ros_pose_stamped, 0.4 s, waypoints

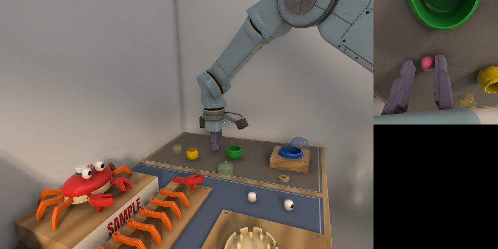R 601 -251 19, 0 0 -100, 0 100 0, 28. Camera 347 394 303, 45 -84 -29, -89 -46 -6
pose: {position: {x: 0.6007, y: -0.2510, z: 0.0186}, orientation: {x: 0.000, y: -1.000, z: 0.000, w: 0.000}}
gripper: {position: 0.0276}

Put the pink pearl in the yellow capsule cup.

pose: {position: {x: 0.6006, y: -0.2510, z: 0.0232}, orientation: {x: 0.000, y: -1.000, z: 0.000, w: 0.000}}
gripper: {position: 0.0150}
